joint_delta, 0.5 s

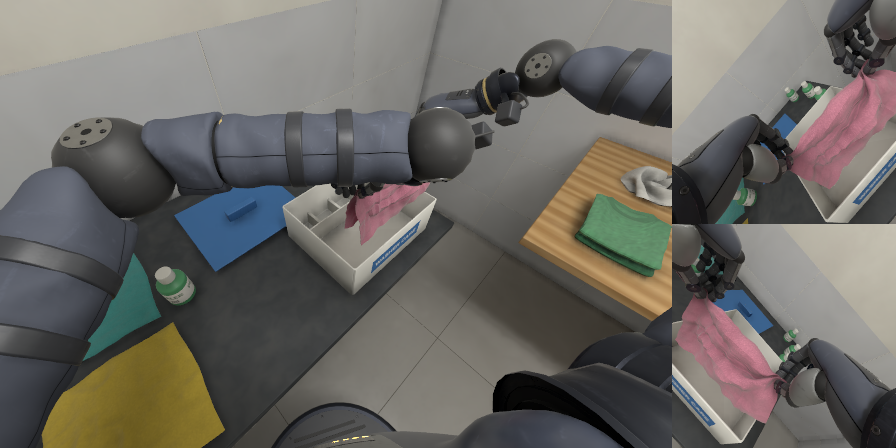R joints -46 110 43 101 123 -40 -33, 550 -325 269, 15 8 -99, 69 70 16, 0, tips 17 41 123, 21 58 126, 4 55 125, -12 51 121, -28 52 109. L joints 96 -14 -87 90 53 -111 105, 462 -157 268, 15 9 -98, -97 -19 -17, 0, tips 16 -42 123, 21 -55 125, 4 -54 125, -12 -50 122, -28 -52 109. Torso joints 699. Base. Head -15 50. Camera 124 -20 606, 62 -17 -77, -26 -97 0

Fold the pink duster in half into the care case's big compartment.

R501501503497502495500499t500510497i499491497m500498499r500500500l500500500 L502499504498501498497500t500490496i499507498m500501499r500500500l500499500 T480
